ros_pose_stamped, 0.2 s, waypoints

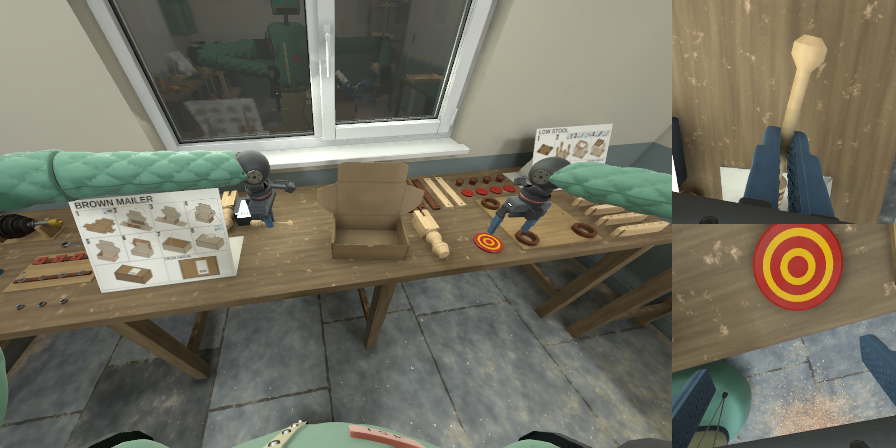R 676 -576 139, -1 1 -100, 9 -100 -1, 110. L 677 211 171, 10 0 -100, -99 4 -10, 8. Base. Head 0 43. Camera 145 -3 665, 73 0 -69, 0 -100 0
right_pose: {position: {x: 0.6757, y: -0.5763, z: 0.1391}, orientation: {x: -0.999, y: -0.046, z: 0.004, w: 0.007}}
right_gripper: {position: 0.1100}
left_pose: {position: {x: 0.6767, y: 0.2112, z: 0.1710}, orientation: {x: -0.694, y: 0.719, z: -0.034, w: 0.037}}
left_gripper: {position: 0.0075}
base: {forward: 0.0000, left: 0.0000, turn_left: 0.000}
head: {pan: 0.000, tilt: 0.749}

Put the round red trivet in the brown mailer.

right_pose: {position: {x: 0.6764, y: -0.5991, z: 0.1367}, orientation: {x: -1.000, y: -0.005, z: -0.002, w: 0.000}}
left_pose: {position: {x: 0.6767, y: 0.2114, z: 0.1708}, orientation: {x: -0.694, y: 0.718, z: -0.034, w: 0.036}}
left_gripper: {position: 0.0004}
